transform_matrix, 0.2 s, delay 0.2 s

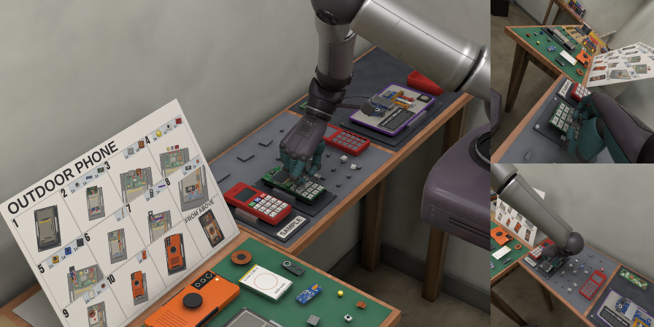R 459 49 36, 0 2 -100, -2 100 2, 8, tips 17 31 106, 18 64 108, 6 43 74, -10 41 66, -21 39 60. Base. Camera -335 1189 1071, 52 -62 -58, -78 -63 -2
matrix: -1.000 -0.016 0.001 0.459 -0.016 1.000 0.024 0.049 -0.001 0.024 -1.000 0.036; gripper: 0.008; thumb: 0.017 0.031 0.106; index: 0.018 0.064 0.108; middle: 0.006 0.043 0.074; ring: -0.010 0.041 0.066; little: -0.021 0.039 0.060
base: 0.000 0.000 0.000

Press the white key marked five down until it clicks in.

matrix: -1.000 -0.015 -0.001 0.461 -0.015 1.000 0.001 0.042 0.001 0.001 -1.000 0.020; thumb: 0.017 0.030 0.106; index: 0.017 0.063 0.108; middle: 0.006 0.044 0.074
